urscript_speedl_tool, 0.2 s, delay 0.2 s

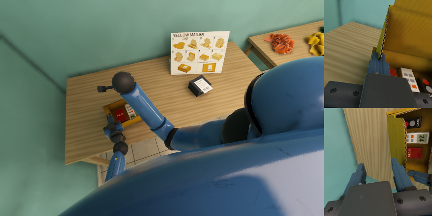R -192 540 409, -26 81 52, 37 58 -72, 54. L -313 714 330, -47 13 87, 88 -2 47, 2. Base. Camera 831, 0 88 48, 100 0 0

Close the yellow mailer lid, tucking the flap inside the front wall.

speedl(in_tool([-0.002, 0.106, 0.014, -0.20, -0.02, -0.02]), a=5) # right
rq_move(116) # right
speedl(in_tool([0.000, 0.000, 0.000, 0.00, 0.00, 0.00]), a=5) # left
rq_move(255) # left
set_base([0.000, 0.000, 0.00])
